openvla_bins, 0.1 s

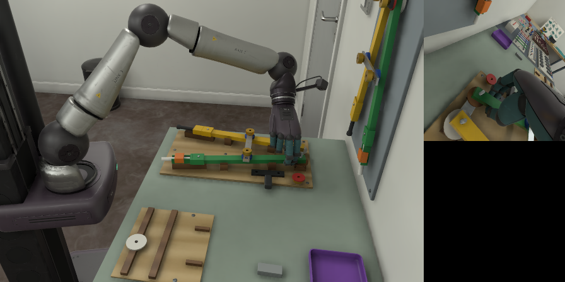R 198 44 952, 1 88 48, 0 48 -88, 16, tips 15 30 124, 23 62 125, 7 62 125, -10 41 58, -21 40 53. Base. Camera 593, -1 -84 -54

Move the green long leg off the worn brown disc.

127 126 126 133 128 125 5 128 128 128 128 128 128 128 128 128 128 128 128 128 128 128 128 128 128
